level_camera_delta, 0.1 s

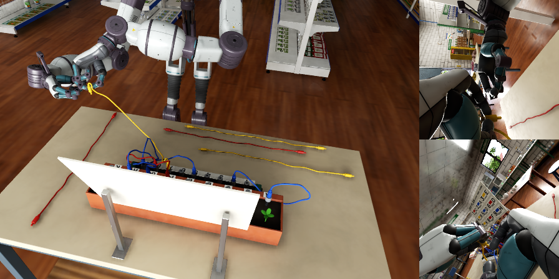R -461 631 1000, 100 0 5, 5 0 -100, 12, tips 24 35 133, 26 82 135, 9 54 92. L -427 608 947, 9 65 -75, 99 1 12, 1, tips 23 -40 134, 27 -67 137, 9 -56 78. Base. Camera 861, 3 66 75, 100 -4 0

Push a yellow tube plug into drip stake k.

R488504494500499501500t500500500i500500500m500500500 L523507454502492504499t501492497i502509495m500500500 B500500500
